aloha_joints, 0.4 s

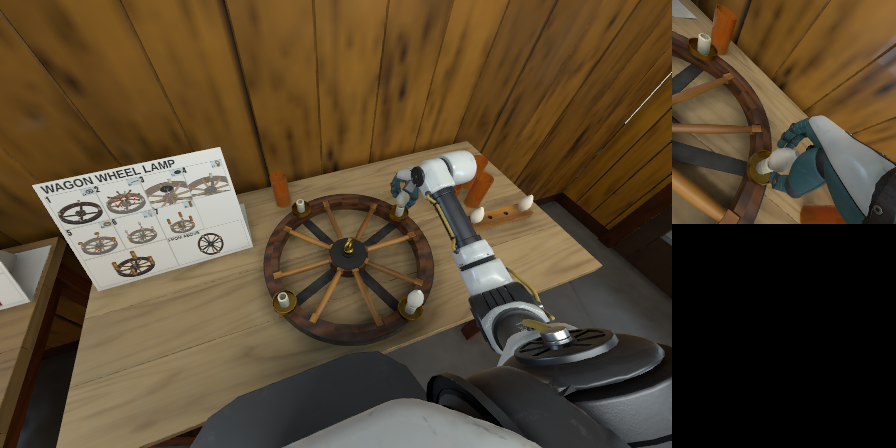R joints 18 32 91 37 -70 -9, 531 -408 912, 3 -1 -100, 99 15 3, 37, tips 14 21 125, 24 73 125, 7 72 126, -10 40 63, -22 39 58. Torso joints 407. Base. Camera 67 -31 1503, 58 -21 -78, -34 -94 0
[0.315, 0.560, 1.582, 0.642, -1.216, -0.152, 0.39, 0.014, 0.021, 0.125, 0.024, 0.073, 0.125, 0.007, 0.072, 0.126, -0.010, 0.040, 0.063, -0.022, 0.039, 0.058, 0.407, 0.000, 0.000, 0.000]

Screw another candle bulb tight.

[0.591, 0.595, 1.204, 1.089, -1.518, -1.095, 0.38, 0.015, 0.020, 0.125, 0.023, 0.072, 0.125, 0.006, 0.072, 0.125, -0.010, 0.040, 0.066, -0.022, 0.039, 0.059, 0.407, 0.000, 0.000, 0.000]
